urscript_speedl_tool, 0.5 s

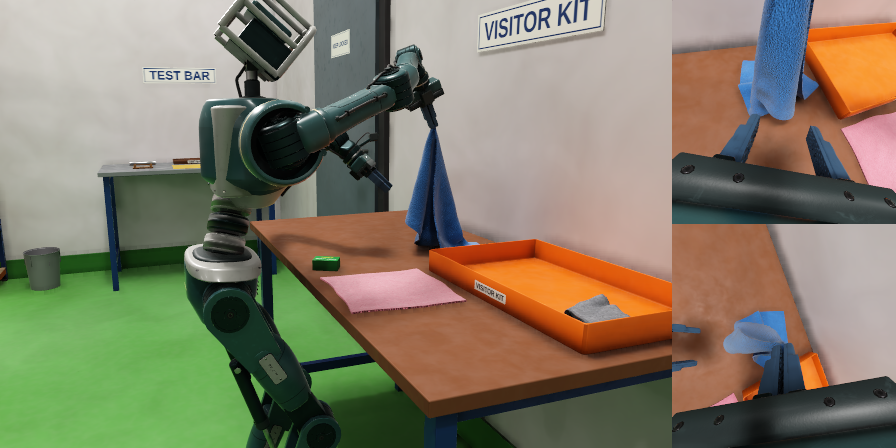R 285 42 1685, 39 87 31, 88 -45 14, 2. L 152 231 1692, 73 67 -14, -19 0 -98, 59. Base. Camera 434, 0 20 98, 100 1 0

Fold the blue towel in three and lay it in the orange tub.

speedl(in_tool([0.002, 0.007, -0.011, 0.02, 0.05, -1.21]), a=5) # right
rq_move(255) # right
speedl(in_tool([0.000, 0.000, 0.000, 0.00, 0.00, 0.00]), a=5) # left
rq_move(119) # left
set_base([0.000, 0.000, 0.000])
